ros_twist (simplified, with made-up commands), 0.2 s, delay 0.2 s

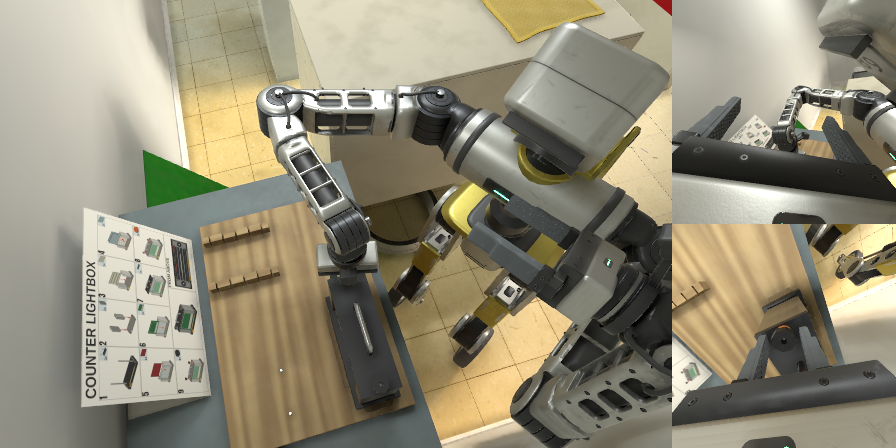R 362 -161 1040, 0 0 -100, -73 68 0, 41. L 298 18 1430, 0 -100 -6, -84 3 -53, 110. Base. Camera 576 43 1845, -31 -34 -89, -69 72 -3

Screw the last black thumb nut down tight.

right_twist: {linear: {x: 0.000, y: 0.000, z: 0.000}, angular: {x: 0.00, y: 0.00, z: 0.00}}
right_gripper: {position: 0.001}
left_twist: {linear: {x: 0.000, y: 0.000, z: 0.000}, angular: {x: 0.00, y: 0.00, z: 0.00}}
left_gripper: {position: 0.110}
cmd_vel: {linear: {x: 0.000, y: 0.000}, angular: {z: 0.00}}
